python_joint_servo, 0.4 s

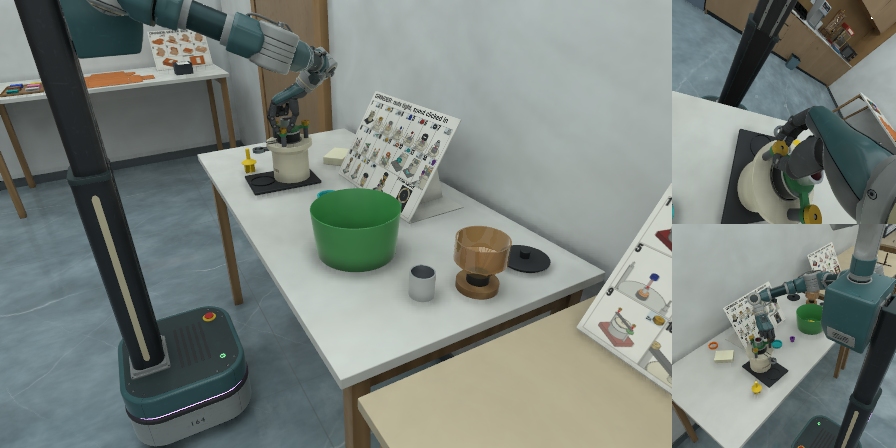R joints 65 18 -87 66 111 -91 -111, 453 6 939, -12 4 -99, -90 41 12, 18, tips 15 32 124, 23 65 125, 6 64 125, -10 40 61, -21 40 55. Torso joints 844. Base. Camera 29 -1288 1333, 36 80 -48, 90 -43 -4
arm.servo_j([1.130, 0.317, -1.515, 1.152, 1.941, -1.594, -1.932])
arm.gripper.move(0.018)
arm.move_thumb(0.015, 0.032, 0.124)
arm.move_index(0.023, 0.065, 0.125)
arm.move_middle(0.006, 0.064, 0.125)
arm.move_ring(-0.010, 0.040, 0.061)
arm.move_little(-0.021, 0.040, 0.055)
torso.move(0.844)
base.move(0.000, 0.000, 0.000)

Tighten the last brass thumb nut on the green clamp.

arm.servo_j([1.034, 0.636, -1.471, 1.563, 1.863, -0.967, -1.209])
arm.gripper.move(0.003)
arm.move_thumb(0.016, 0.049, 0.117)
arm.move_index(0.022, 0.056, 0.123)
arm.move_middle(0.006, 0.054, 0.121)
arm.move_ring(-0.010, 0.041, 0.057)
arm.move_little(-0.021, 0.041, 0.052)
